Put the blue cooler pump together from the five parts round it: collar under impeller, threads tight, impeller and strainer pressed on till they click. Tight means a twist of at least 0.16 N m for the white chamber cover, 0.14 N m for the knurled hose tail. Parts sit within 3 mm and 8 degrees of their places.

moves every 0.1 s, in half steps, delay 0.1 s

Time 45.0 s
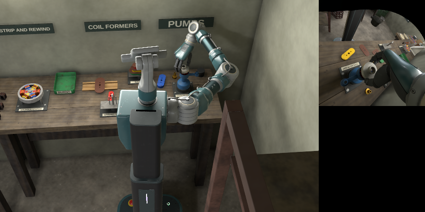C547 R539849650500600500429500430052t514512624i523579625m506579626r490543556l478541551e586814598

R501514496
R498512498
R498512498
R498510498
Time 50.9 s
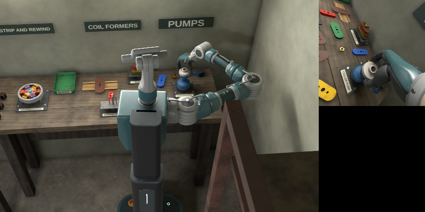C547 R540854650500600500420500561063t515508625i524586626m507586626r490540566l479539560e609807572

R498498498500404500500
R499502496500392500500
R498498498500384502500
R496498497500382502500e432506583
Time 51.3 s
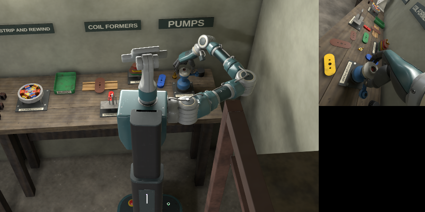C547 R541854650500600500400500490063t515508625i524586626m507586626r490540566l479539560e600811584

R496498497500392500500t500504500i500496500m500495500
R498496498500410498500e438490562
R498496498500438498500t500504500m500495500
Rt500499500i500496500m500495500
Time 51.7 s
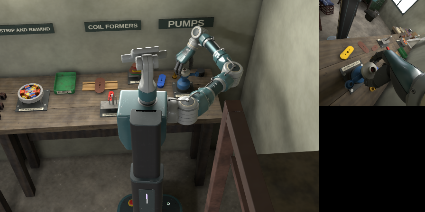C547 R540854650499600500426499432057t516510625i524582626m507581626r490540566l479539560e588810596

Rt499499500i500496500m500495500
Ri500495500m500499500
R498500498500516498500i500495500
R498500498500542498500t500505500i500498500m500497499
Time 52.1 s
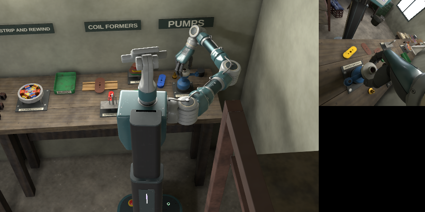C547 R540854650500600500428500431056t515508625i524579626m507580626r490540566l479539560e588810597

R500500498500570498500t501513499i499495499m500493498r500500498l500501498e547502456
R500500498500596500500t502521498i499491499m499490498r500500497l501500497
R500500498502612500500t502521497i499490498m499489497l501501497
R500500498502618500500t502521497i499488498m500487497r500500497l501501497e567490415
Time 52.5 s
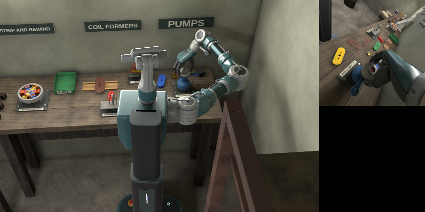C547 R540854650500600500401500490052t515512624i524579626m506579625r490540563l479539557e600811584

R498500498500614500500r500500497
R498500498500604500500l500500498
R500500498502594498500r500500497l500500498
R500502498502590498500
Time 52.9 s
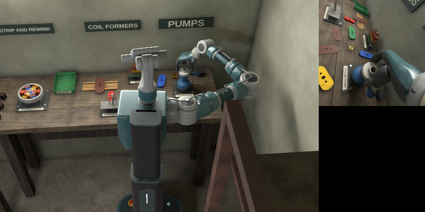C547 R540854650500600499416500554052t514512624i524578625m507579625r490540560l479540555e607808574

R501500496500588498500t503520497r500501497l500501498
R501500496500590498500
R499502496500592498500
R499500496500594498500i498487498m499486497r499501498l500501498
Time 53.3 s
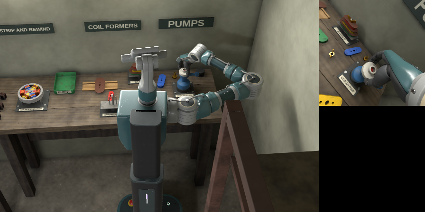C547 R540854650500600500465500594052t516512624i525579625m507579625r490541558l479541552e609806570

R499500496500602498500
R499500496500612498500
R499500496500618498500e437496586
R499500494498618498500
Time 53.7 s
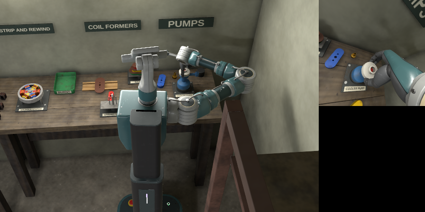C547 R540854650498600500548501588052t517512624i524579625m506579625r490542556l478542551e600807585

R497500493499604496500
R497500493499586496500
R497498493498556498500
R497498495498524498500t499520497m500487497r500501500
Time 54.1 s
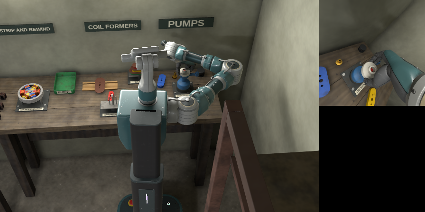C547 R540855650499600500590500544052t517512624i524579625m506579625r490542556l478542551e589808596

hold
hold
Rt499513499i499492499m500491498
Rt500503500i500498500m500498500
R497498495500498500500t500499500i500501500m500501500e504482499
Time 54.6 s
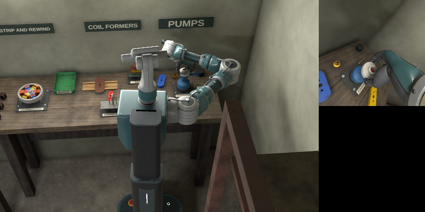C547 R540855650500600500591500542052t517511624i524579625m506579626r490543556l478542551e588809597

R497498495500492500500t500499500i500501500m500501500
R497498495500470498500t500498500i500502500m500501500
R498500498500444500500t500497500i500502500m500502500
R498500498500416500500t499496500i500505500m500506500r500499502l500499501
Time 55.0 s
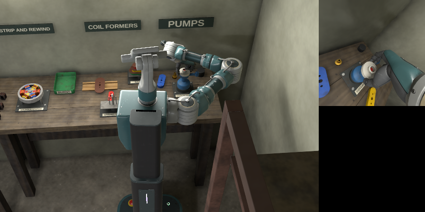C547 R540854650500600500584500555057t517510624i525582625m506581626r490543556l478542551e590806596

R498500498498396500500t498498500i499505500m500506499r500500504l501497503
R498500498498386500500i499503500m500504499r500499504l501498505
R498498498500384502500i499500500m500500499r500498507
R498498500502390502500t499501500i500499500m500499500l500500502
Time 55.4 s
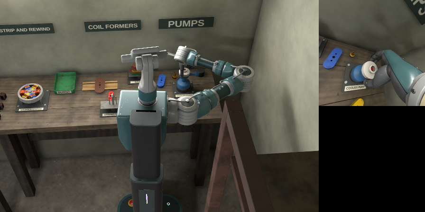C547 R540855650501600499514501599065t516507624i524587626m506587625r490541561l479539555e605807578

R498498500502400502500r500499505l500500503
R498498500500408502500r500500502
R498498500500412502500l500500503
R498498500500414502500r500500501
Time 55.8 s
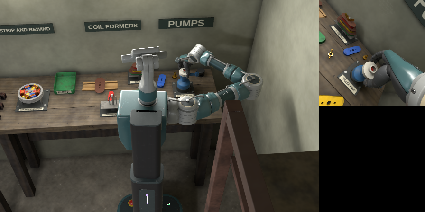C547 R540855650501600499448501585063t515508624i524586626m506586625r490540565l478539558e609808570

R498498500502414502500
R498498500502414502500e487498524
R498500498500410500500
R496498497500400500500
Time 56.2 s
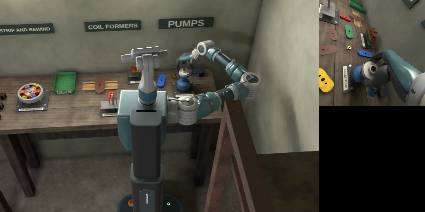C547 R541854650500600500408500539063t515508624i524586626m506586625r490540566l478539559e607808575

R497500495500388500500
R498498498500382502500
R496498497500384500500t500503500i500498500m500497500
R496498497500400500500t500505500i500495500m500495500
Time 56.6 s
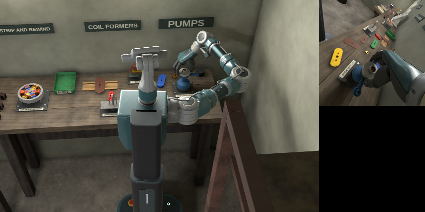C547 R540855650500600500405500469063t515508624i524586626m506586625r490540566l478539559e599811586

R499496496500422498500m500495500
R501498496500456498500t500499500i500495500m500495500
R498498498500486498500i500495500m500495500
Rt499499500i500495500m500499500
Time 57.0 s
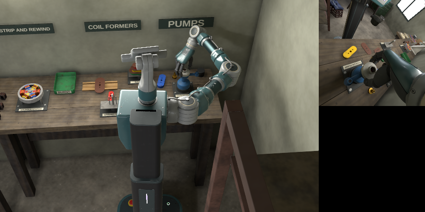C547 R540854650499600500429499430056t516510625i524580626m506581625r490540566l478539559e588812597

R498500498500506498500i500499500
R500500498500528498500t500508499i499497499m500497499r500500499l501500500e519496483
R500500498500556498500t501516499i499493499m500493499r500500497l501500498
R500500498500586500500t501521498i499490499m500490498
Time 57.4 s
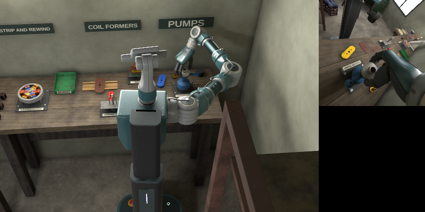C547 R540855650500600500420500440054t515511624i524579625m506580625r490540566l479539559e589811596

R498500498500606500500m500489498r500500497l501500497e566502429
R498500498500616498500t502520497i499488498m500487497r500500497
R498500500502618498500r500500497l501500498
R500502498502608500500r500500497l500500498
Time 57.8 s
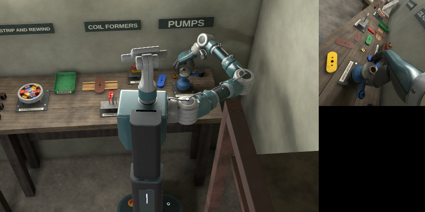C547 R540855650501600500402501521052t515512624i524578625m507580625r490540562l479539556e604811578

R500500498502598500500t502520497r500500497l500500498e535480445
R500500498500592500500
R500500498502590500500r500501497l500501498
R501500496502590498500
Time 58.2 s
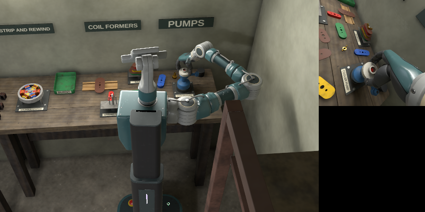C547 R540855650500600500437500578052t515512624i524578625m507580625r490540559l479540553e609807570

R501500496500592498500
R499500496500594498500r500501499l500501499
R499500496500598498500
R499500496500606498500
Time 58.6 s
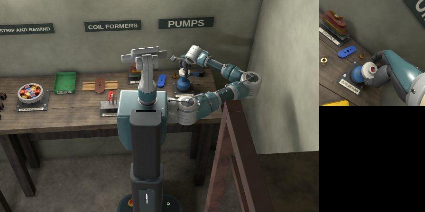C547 R540855650500600500499500600052t516513624i524579625m507580625r490541557l478541552e607807575

R499500496500614498500r499501499l500501499
R499500496500620498500
R499500496500614498500e426502582
R497500493501596496500e437480566
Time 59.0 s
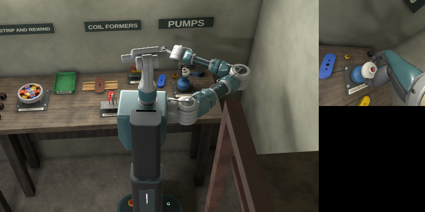C547 R540855650499600500565501576052t516512624i524579625m507580625r490542556l478542551e598808587

R497498493501572496500
R499498496498540498500
R499498496
hold
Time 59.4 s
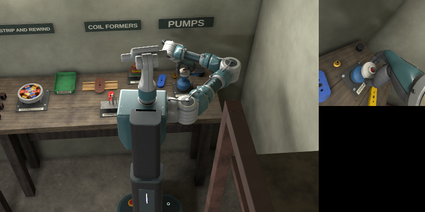C547 R540855650500600500591500541052t517512624i524578625m507579625r490542556l478542551e588806597

hold
Rt499513499i499492500m499492499r500501500
R497498495500498500500t500503500i500498500m500498500r500501500
R497498495500496500500t500499500i500501500m500501500r500499500
R497498495500492500500t500499500i500501500m500501500r500499500
R496498497500472500500t499498500i500502500m500502500
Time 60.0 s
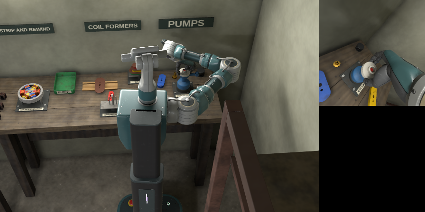C547 R540855650500600500590500543055t518511624i525580625m507581625r490542556l478542551e588806597

R498498498500446500500t499497500i500502500m500502500
R498500498500418500500t499496500i499505500m500505500r500499502l500499501
R498500498500398500500t499498500i499505500m500504500r500499506l501497503
R498500500500388500500t499499500i499503500l500499504
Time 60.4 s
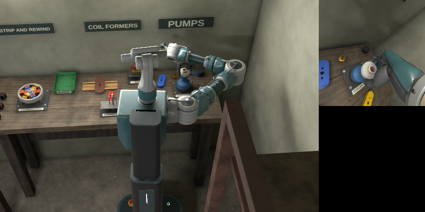C547 R540855650500600499563500578062t517507625i524584626m507585626r490541557l478541551e598806587

R498498500500388502500l500499503
R498498500502394502500r500500502l500501504
R498498498502400502500t499501500r500500502l501499504
R498500498502406502500r500500502l501499504
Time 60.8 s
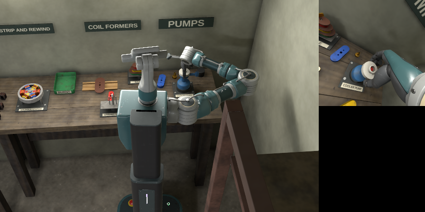C547 R540855650501600499489501599064t516507624i524586625m507586625r490540562l478540556e608807573

R498498500500412502500r500500502
R498498500500414502500r500500502
R496498499500414502500r500500502
R496498499502414502500
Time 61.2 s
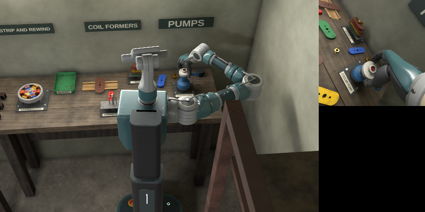C547 R540855650501600499432501573063t515508624i524586625m507586625r490540565l479539559e609808571

R498498500500412500500
R498500498500404500500
R496498497500394502500e459470566
R496498497500388502500
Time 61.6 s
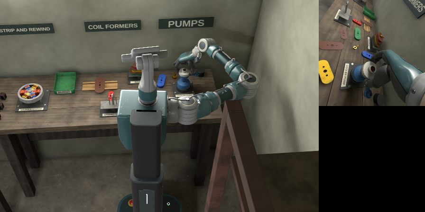C547 R541855650501600500403501525063t515508624i524586625m507586625r490540566l479539559e605811578

R500492500502392500500e437482578
R497500495500406500500e439500566
R499498496500428500500t500503500i500497500m500496500
R499498496500460498500t500505500i500495500m500495500
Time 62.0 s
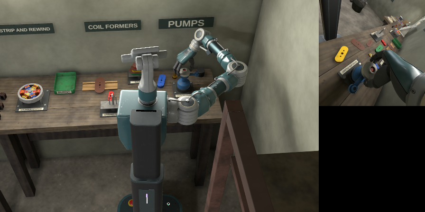C547 R540855650499600500415499447063t515508624i524586625m507586625r490540566l479539559e591806594

R498500498500486498500m500495500
Rt500499500i500495500m500495500
R498500498t500499500i500495500m500498500
Ri500495500m499500500
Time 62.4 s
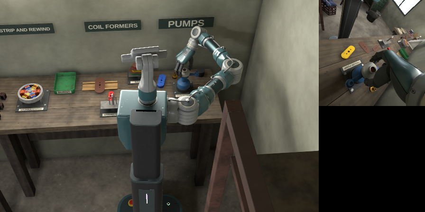C547 R540855650500600500422500437056t515510625i524581626m507581626r490540566l479539559e590806595

Rt500506500i500498500m500497499
Rt501514499i499495499m500493498r500500497l500500498
Rt501521498i499491499m500490498l501500497
R498498498t501520497i499490499r500500497
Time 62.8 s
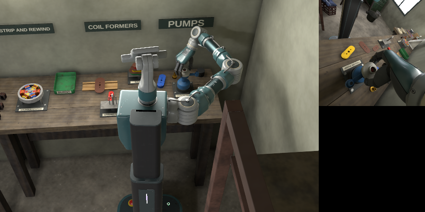C547 R540855650500600500422500438053t515512625i524580625m506580625r490540565l479539558e590806595

R498498498500506500500t501521497i499488499m500488498r500500497l501501497
R498498498500528500500r500500497
R498500498500556500500t502520497l500500498
R498500498500584498500r500500497l500500498e555496443
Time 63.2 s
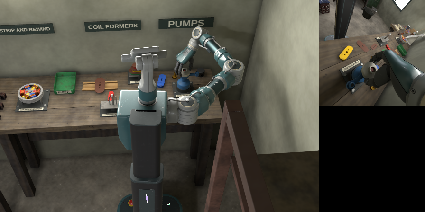C547 R540855650500600500414500449052t515513625i524579626m507580625r490540561l479540555e592807594

R498500498500602498500
R498502498502610500500r500501497l500501498
R498502498502608500500e550486426
R500500498500600500500
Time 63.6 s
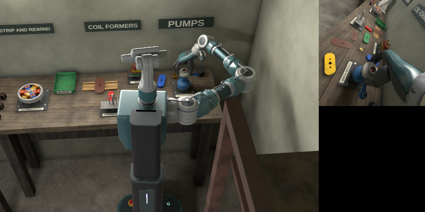C547 R540855650500600500402500518052t515513625i524579626m507580625r490541558l479540553e603806581

R500502498500590500500m499488497r500501499l500501499
R500502498502586498500
R500502498500584498500
R500502498500584498500i498488498r499501499l500501499
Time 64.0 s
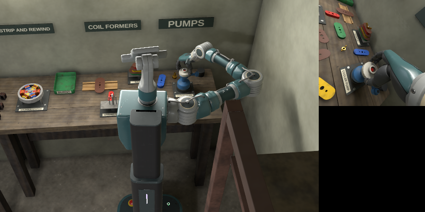C547 R540855650500600500438500578052t515513625i524579626m506580625r490542557l478541552e609802570

R500502498500586498500e494510511
R500502498500592498500
R500502498500600498500
R501500496500606498500
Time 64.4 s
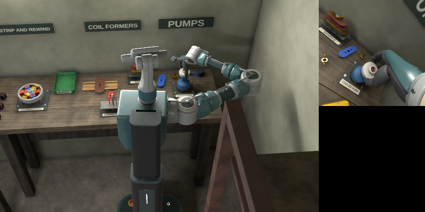C547 R540855650499600500489500599052t514513624i524579625m506580625r490542556l478542551e608803572

R503500496500602498500
R501500496500586498500t509520497r500501500
R499498496500560498500t514520498e463496546
R496498497500530498500t516520498
